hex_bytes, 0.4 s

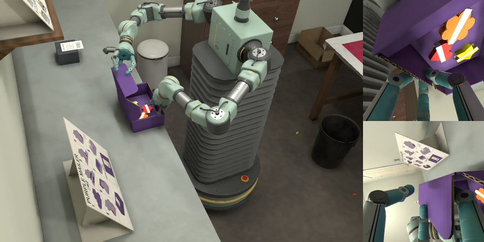R -204 1166 1424, -6 30 -95, 62 76 20, 39, tips 0 -27 147, 25 11 147, -23 15 146. L -33 1348 1420, -20 87 46, -92 0 -39, 0, tips 0 11 146, 5 -3 146, -5 -3 146. Base. Camera 2269, 4 72 70, 100 -6 0

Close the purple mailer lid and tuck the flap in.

87E87C8509AF7F241FBEA8008008007FC80D7FC800800800800800800800800800F31800800800800800800800800800800800800
